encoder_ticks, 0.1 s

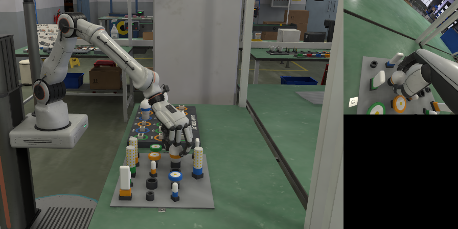R joints 30 25 98 -14 25 4, 661 -329 79, -1 0 -100, 83 -56 -1, 51, tips 21 30 177, 34 101 178, 8 102 178, -14 57 93, -30 55 85. Torso joints 418. Base. Camera 678 -1632 662, -3 95 -32, 100 3 1
2384,2327,3160,1889,2329,2097,51,21,30,177,34,101,178,8,102,178,-14,57,93,-30,55,85,418,0,0,2048

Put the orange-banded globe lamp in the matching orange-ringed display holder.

2384,2327,3161,1888,2327,2099,35,21,28,177,34,100,178,8,97,178,-14,57,93,-30,55,85,418,0,0,2048
